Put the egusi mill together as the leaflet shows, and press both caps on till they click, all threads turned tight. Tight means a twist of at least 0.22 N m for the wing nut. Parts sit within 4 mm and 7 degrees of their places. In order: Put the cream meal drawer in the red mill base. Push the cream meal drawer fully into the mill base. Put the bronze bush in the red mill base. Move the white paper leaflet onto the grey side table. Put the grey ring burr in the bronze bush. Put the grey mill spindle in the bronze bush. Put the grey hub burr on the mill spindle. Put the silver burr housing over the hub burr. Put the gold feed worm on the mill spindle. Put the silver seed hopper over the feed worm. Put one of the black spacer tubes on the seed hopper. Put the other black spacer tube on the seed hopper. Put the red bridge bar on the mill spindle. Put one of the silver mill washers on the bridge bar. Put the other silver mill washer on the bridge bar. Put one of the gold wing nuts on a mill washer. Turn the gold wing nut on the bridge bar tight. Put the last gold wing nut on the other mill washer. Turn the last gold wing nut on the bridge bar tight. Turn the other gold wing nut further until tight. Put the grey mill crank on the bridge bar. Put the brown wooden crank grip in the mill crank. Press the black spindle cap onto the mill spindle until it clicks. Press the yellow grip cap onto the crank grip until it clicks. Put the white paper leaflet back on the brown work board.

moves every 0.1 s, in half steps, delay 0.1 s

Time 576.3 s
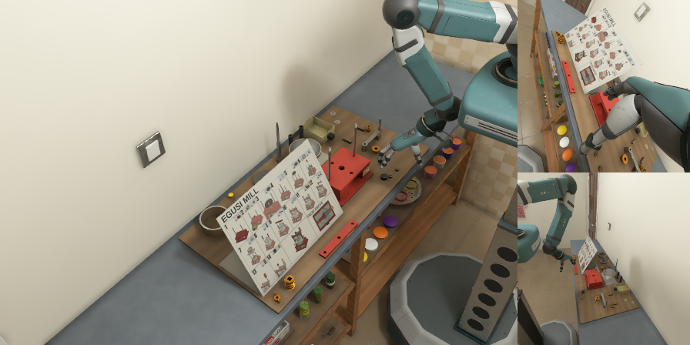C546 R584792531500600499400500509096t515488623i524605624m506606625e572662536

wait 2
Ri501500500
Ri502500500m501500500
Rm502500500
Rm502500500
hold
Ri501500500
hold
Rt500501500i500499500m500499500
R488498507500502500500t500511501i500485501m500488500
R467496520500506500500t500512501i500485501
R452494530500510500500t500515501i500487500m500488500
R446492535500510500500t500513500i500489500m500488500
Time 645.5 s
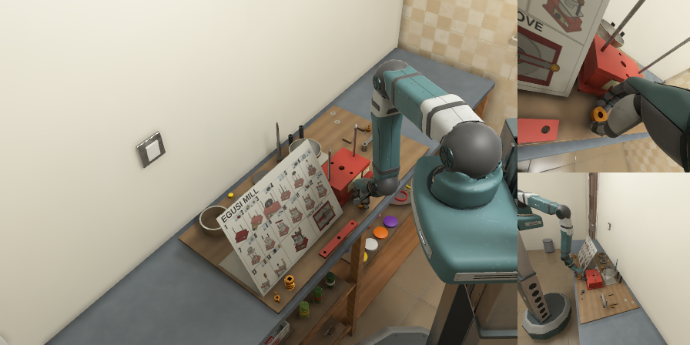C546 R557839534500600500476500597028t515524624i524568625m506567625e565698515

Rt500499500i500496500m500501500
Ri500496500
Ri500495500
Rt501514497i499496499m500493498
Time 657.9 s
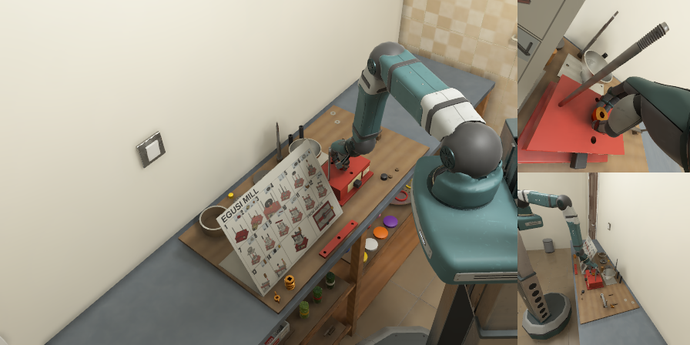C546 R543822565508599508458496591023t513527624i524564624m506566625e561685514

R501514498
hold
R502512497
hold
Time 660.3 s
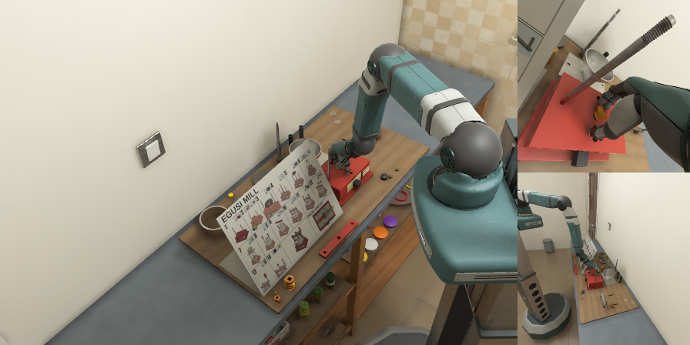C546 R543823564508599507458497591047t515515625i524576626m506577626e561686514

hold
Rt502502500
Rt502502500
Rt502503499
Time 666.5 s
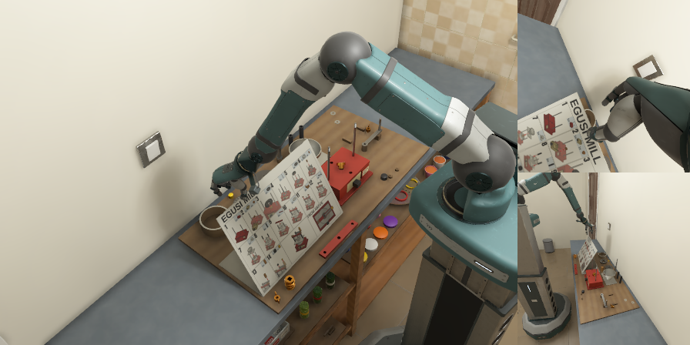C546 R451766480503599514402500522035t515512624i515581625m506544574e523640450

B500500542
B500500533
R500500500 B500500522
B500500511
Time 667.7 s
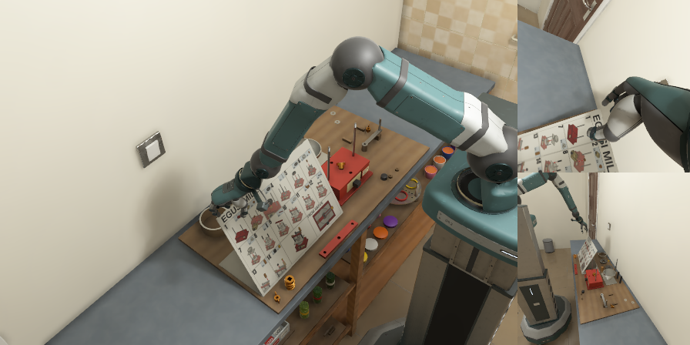C546 R456766473501599514400500510035t515512624i515581625m506544574e534640455

B448500500
R502500502 B442500500
B438500499
B434500499
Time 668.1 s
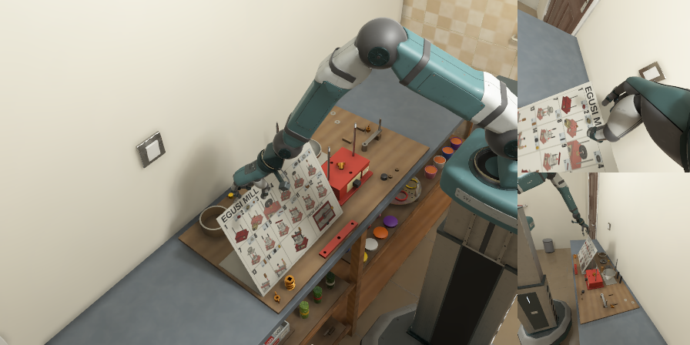C546 R472766490501599514401500510035t515512624i515581625m506544574e550640472

B431500499
B428500499
B427500499
B426500499
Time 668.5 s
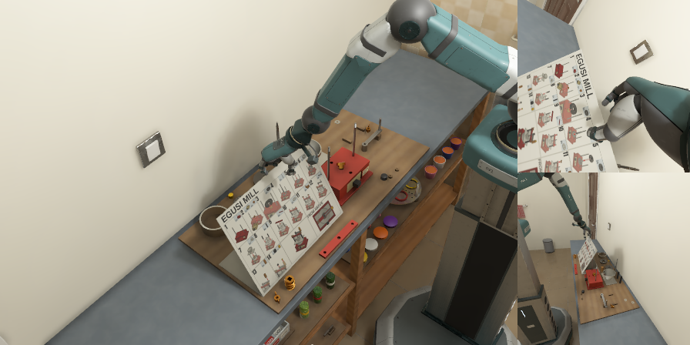C546 R492766512501599514401500510035t515512624i515581625m506544574e570640494

B425500500
B426500499
B426500499
B429500499
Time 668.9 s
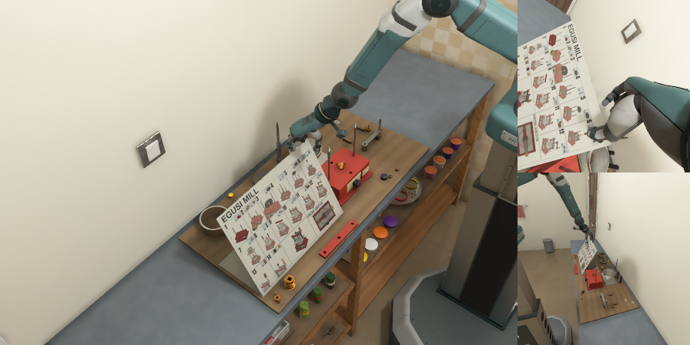C546 R514766536501599514401500511035t515512624i515581625m506544574e592640518

B431500500
B434500500
B438500499
B442500499
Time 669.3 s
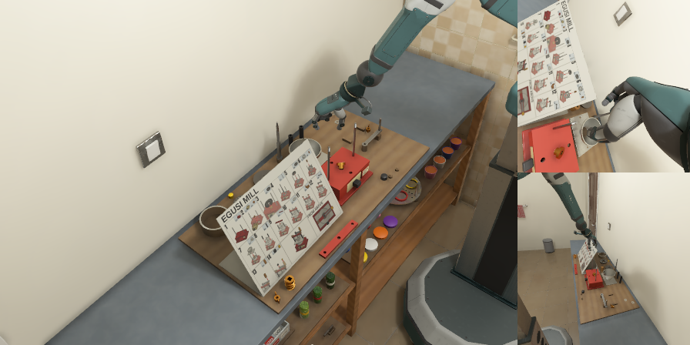C546 R534766557501599514401500511035t515512624i515581625m506544574e611640538

B447500499
B452500500
B459500500
B465500500
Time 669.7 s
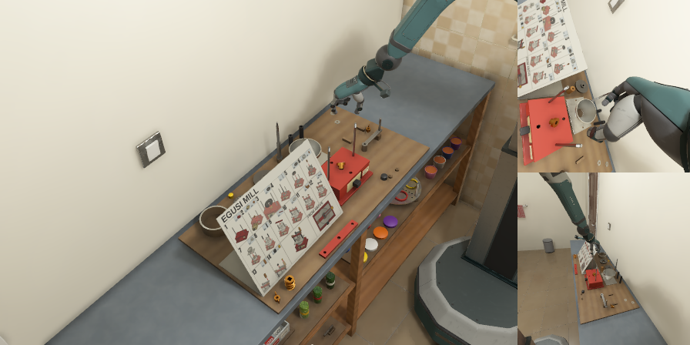C546 R549766573501599514401500511035t515512624i515581625m506544574e625640554

B472500499
B478500500
B485500500
B492500500
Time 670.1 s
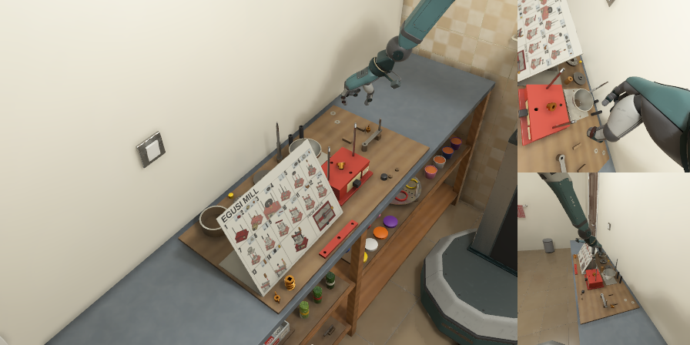C546 R557766582501599514401500511035t515512624i515581625m506544574e632640561

hold
hold
hold
hold
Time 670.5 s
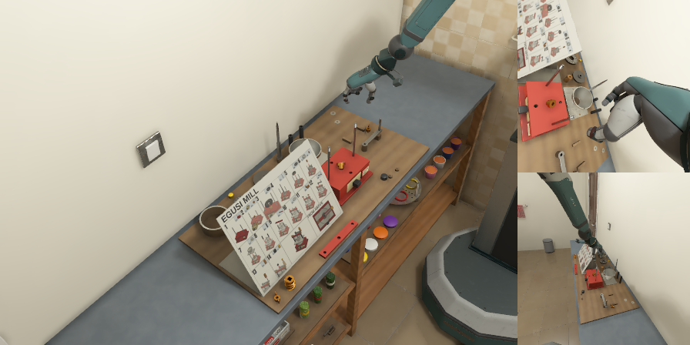C546 R557766582502599514401500511035t515512624i515581625m506544574e632640561

R500502500
R489520487500498500500
R477542472500494500500
R463566457500490500500
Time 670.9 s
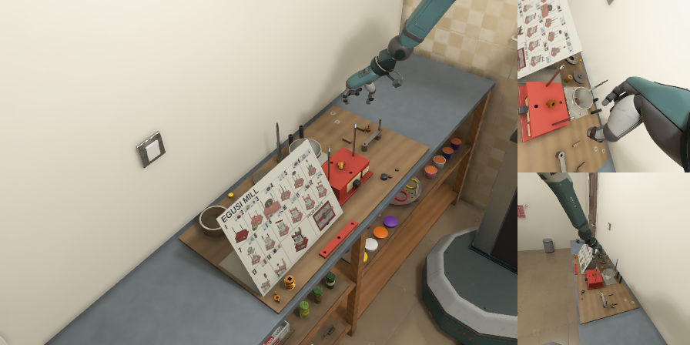C546 R555770580501599514400500509035t515512624i515581625m506544574e630644560

R457584448500488500500
R454598444500488500500
R456604446500490502500
R467604457500492502500
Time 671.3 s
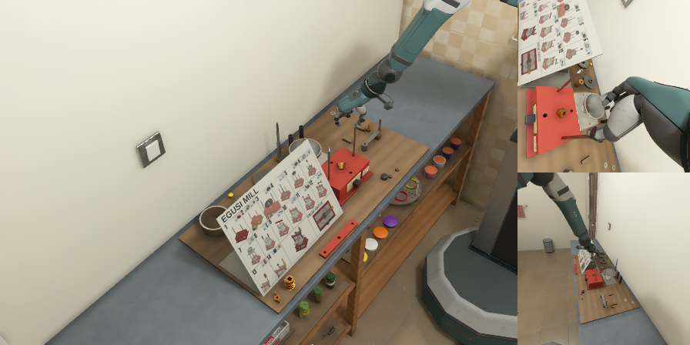C546 R547787570501599514400501502035t515512624i515581625m506544574e621663556

R479598472
R491578487
R497556494500500502500
R500528496
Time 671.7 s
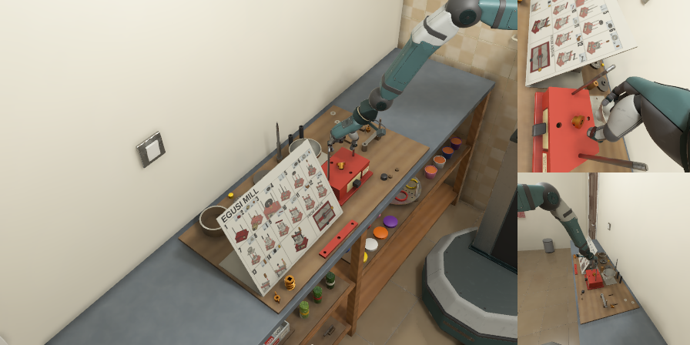C546 R543806566500599514400500499035t515512624i515581625m506544574e617679555

hold
R500500500500500500500
hold
hold
hold
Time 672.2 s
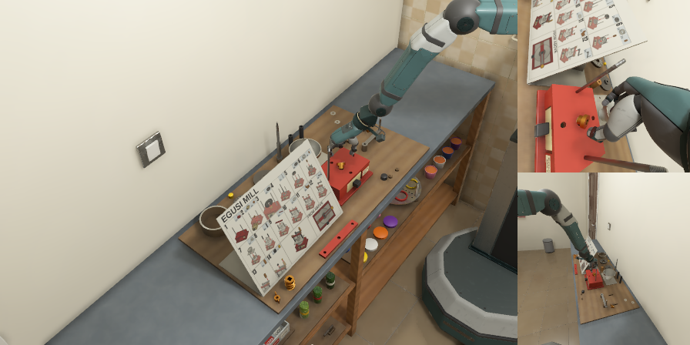C546 R543808565500599514400500499035t515512624i515581625m506544574e617680555

hold
R500518500
R500538504
R501550506
R501548506
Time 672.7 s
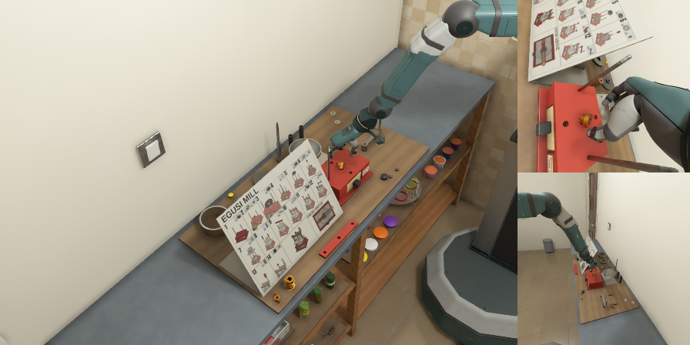C546 R543815566500599514400500499035t515512624i515581625m506544574e617687555

R501542506
R501534506500502502500
R500520504
hold
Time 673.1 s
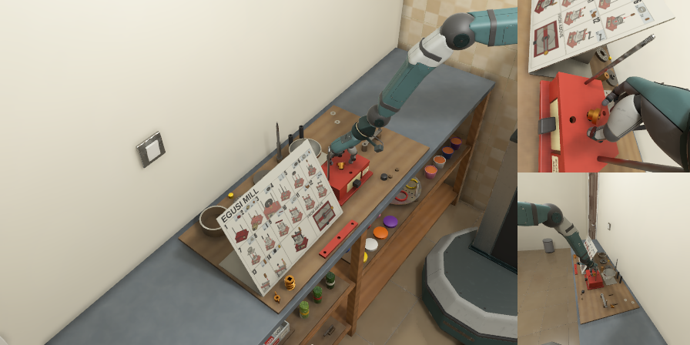C546 R543822567500599514400500500035t515512624i515581625m506544574e618694555

hold
hold
Rt500506500i500495500
hold
Ri500495500
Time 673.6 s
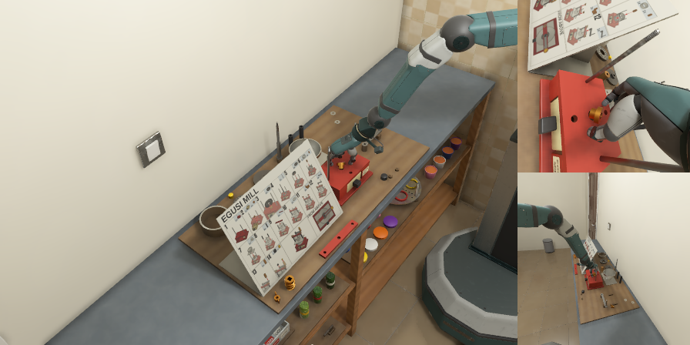C546 R543822567499599514400499500029t515516624i515577625m506544574e618694555

Rt500504500i500495500
Rt500503500i500495500
Rt500503500
Rt500503500i500496500
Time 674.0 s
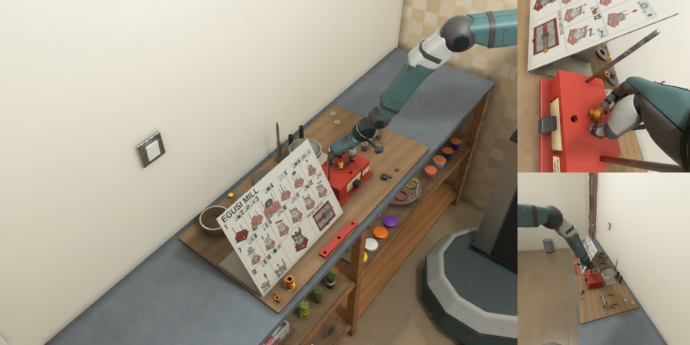C546 R543822567499599514400499500022t515520624i515572625m506544574e618694555

Rt500504500i500496500
Rt500504500i500496500
Rt500504500i500496500
Rt500504500i500496500
Rt500499500i500495500
Rt500503499i500496499
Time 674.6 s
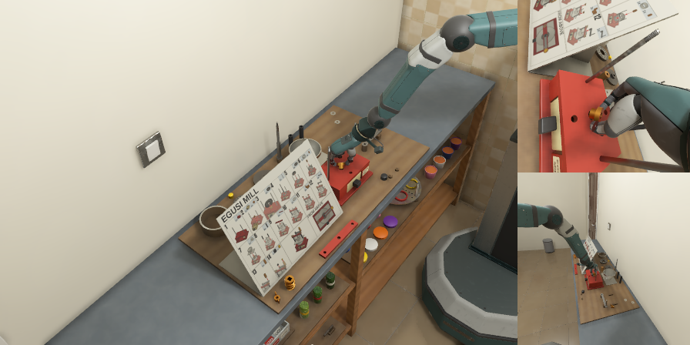C546 R543822567499599514400499500016t515524624i515568626m506544574e618694555

Rt500509498i501492498m500500497
Rt501514497i502489497
Ri502489497m500500497
Rt501513497i502487496m500500497
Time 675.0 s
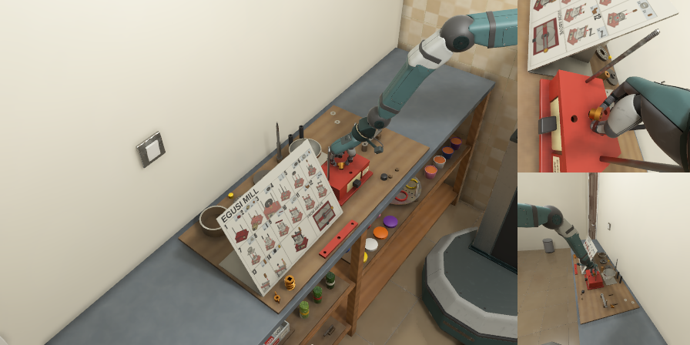C546 R543822567499599514400499500015t515525624i515567625m506544572e618695555

Rm500500497
Rm500500497
Ri501488497m500500497
hold
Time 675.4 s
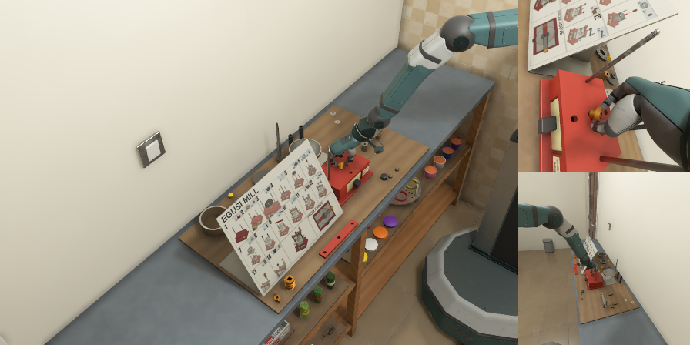C546 R543822567499599514400499500014t515525624i516566625m506544568e618695555

Rm499498498
Rm499497499
Rm499497499
Rm500498498
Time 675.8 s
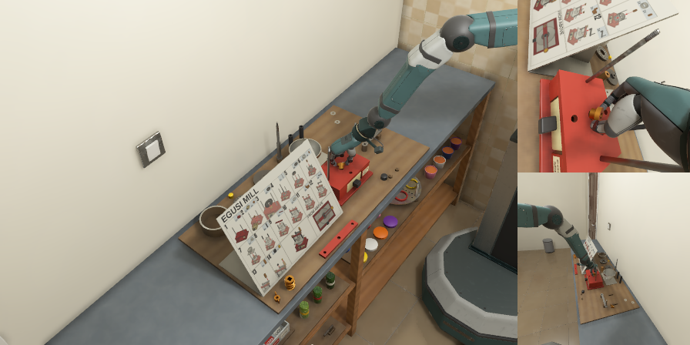C546 R543822567499599514400499500013t515526624i515566625m506540565e618695555

hold
hold
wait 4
R500478498
R502456498500498500500
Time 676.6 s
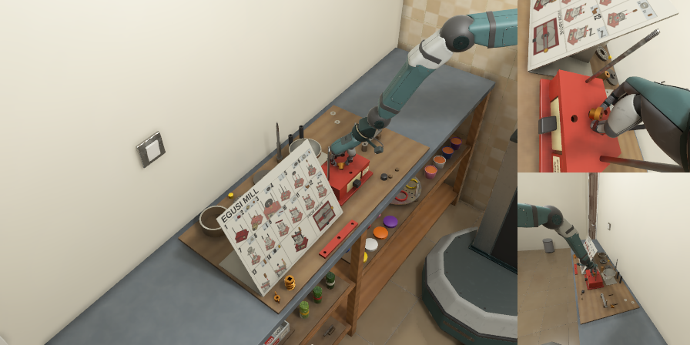C546 R543820567499599514400499500013t515526624i515566625m506540564e618693555

R505450493504494502500
R513458485508488503500
R518476476515480507500
R525492467519472508500
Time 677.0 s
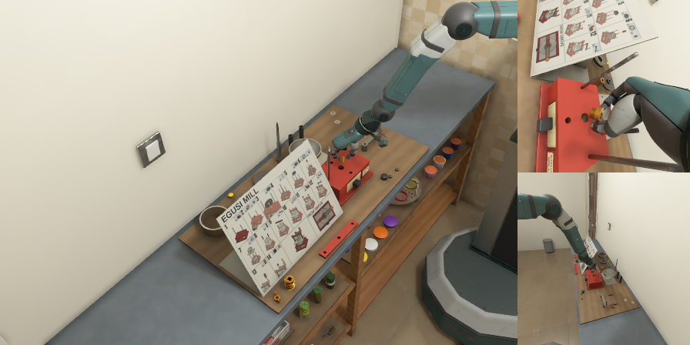C546 R545812564495598520400497491013t515526624i515566625m506540564e617683554

R536502456527464511500
R543504447532458515500
R546506443536456516500
R546506443538456518500
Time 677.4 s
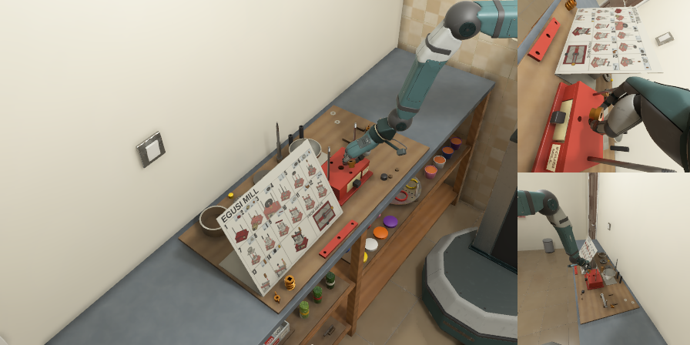C546 R554812553474588539410492457013t515526624i515566625m506540564e616681548

R546508443538456518500
R546516443540458520500
R547540445540458520500
R545566449536464520500
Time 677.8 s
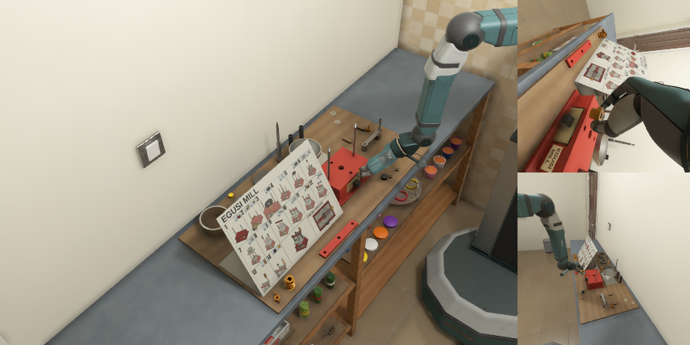C546 R561816544451572549426496433013t515526624i515566625m506540564e616688539

R532584463526474515500
R518590478515486509500
R507576491506494503500
R504554496
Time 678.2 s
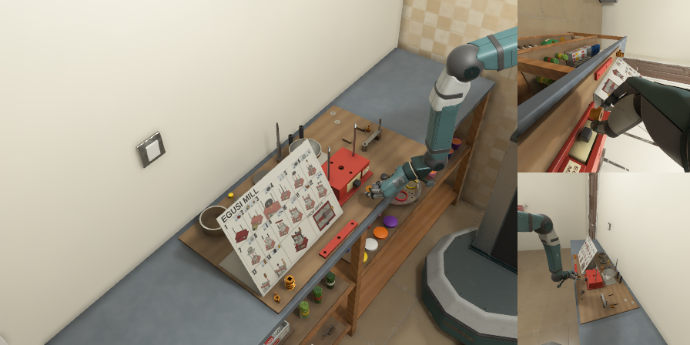C546 R565833539440561551435500424013t515526624i515566625m506540564e619709536

R502526498
hold
R500500498
hold
hold
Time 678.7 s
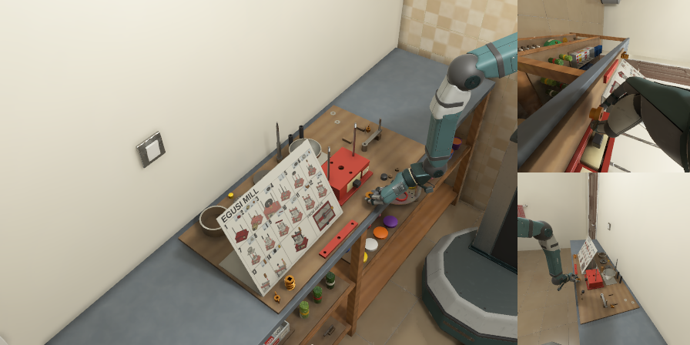C546 R566836539440561551435500424013t515526624i515566625m506540564e620713536

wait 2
R500500500
R500502500498502498500
R500506500
R498506500498502498500
R500506500498502498500
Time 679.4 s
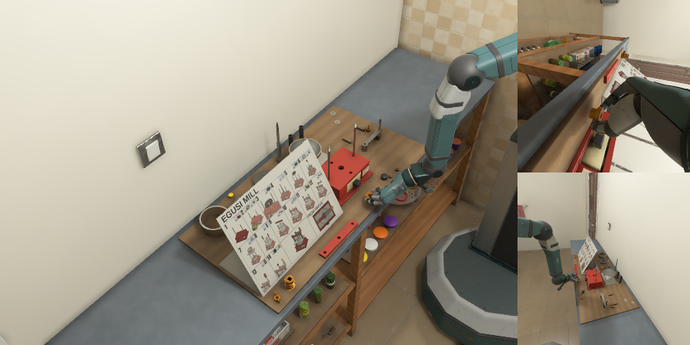C546 R566837539441562551435500424013t515526624i515566625m506540564e620713536

R498504500496502498500
R498506502
R498506502498502500500
R500508500
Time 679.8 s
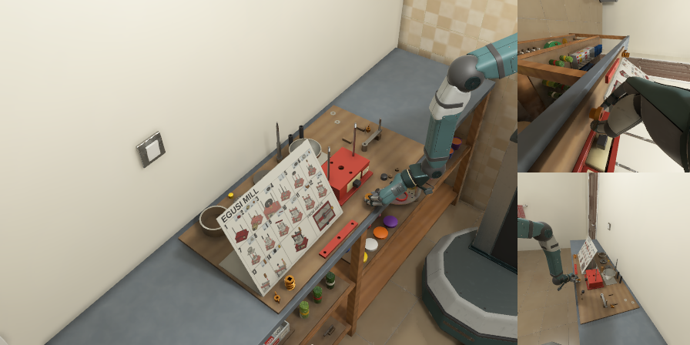C546 R565838539442564551434499425013t515526624i515566625m506540564e621714536

R502508500
R502506500500500498500
hold
hold
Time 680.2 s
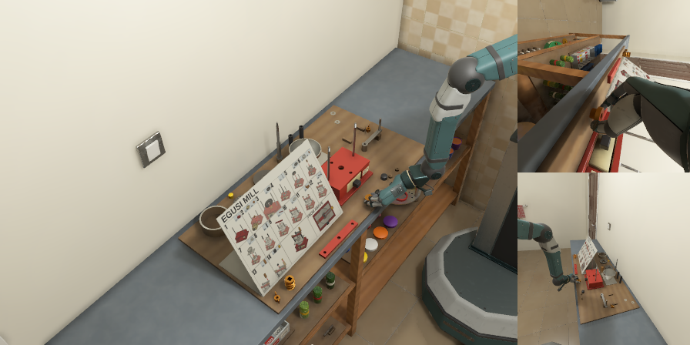C546 R565840539443565550433499426013t515526624i515566625m506540564e621715536

Rt501509498i502491498
Rt500503499i500497499
Rt500499500i500501500
Rt500497500i500503500
Rt500495500i500505500
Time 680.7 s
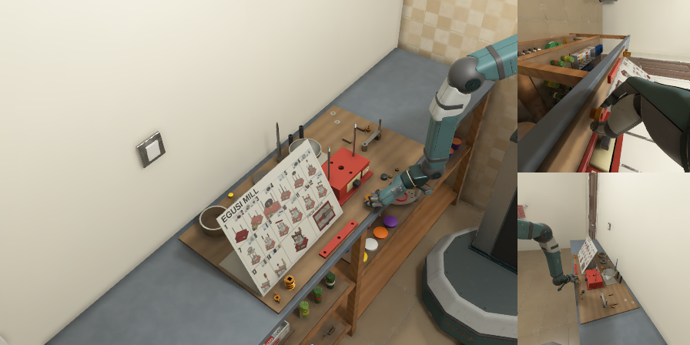C546 R565840539443565550433499426015t515524624i515568625m506540564e621715536

Rt500486500i500515500m500501505
Rt500489500i500512500m500502507
Rt500493500m501502507
Rm501502505
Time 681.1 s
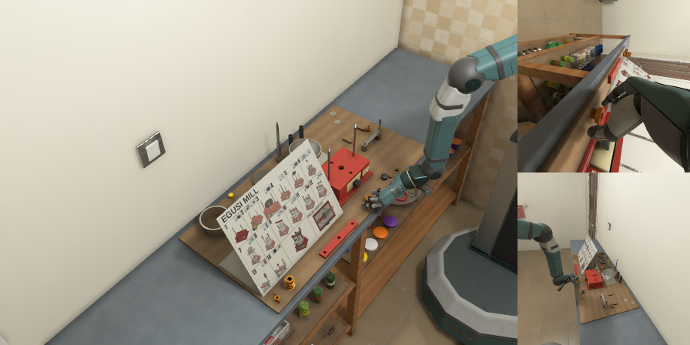C546 R565840539443565550433499426034t515512624i515581625m506542570e621715536

Rm500502504
hold
hold
hold
R500480500
